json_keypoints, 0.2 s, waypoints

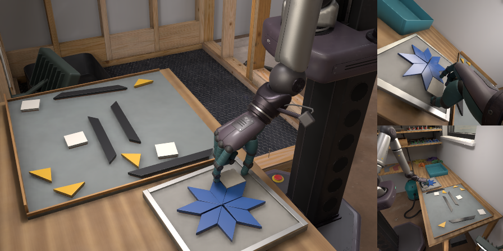R 421 254 39, 15 2 -99, 98 10 15, 39, tips 15 10 125, 15 84 126, 7 43 72, -10 40 63, -22 40 56. Base. Camera 794 858 650, -34 -75 -57, -91 41 0
{"arm": {"points": [402.7, 251.1, 157.9, 391.5, 250.8, 34.9, 449.5, 256.5, 43.7], "thumb": [15.0, 9.6, 124.5], "index": [14.6, 83.7, 125.7], "middle": [6.6, 43.4, 72.0], "ring": [-9.8, 40.2, 63.5], "little": [-21.7, 40.5, 56.4]}, "base": [0.0, 0.0, 0.000]}

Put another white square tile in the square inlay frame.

{"arm": {"points": [403.1, 251.1, 160.2, 392.1, 250.8, 37.1, 449.8, 256.4, 45.9], "thumb": [15.5, 9.0, 124.5], "index": [14.7, 84.2, 125.7], "middle": [6.6, 43.4, 73.7], "ring": [-9.8, 40.2, 65.4], "little": [-21.7, 40.5, 58.2]}, "base": [0.0, 0.1, 0.000]}
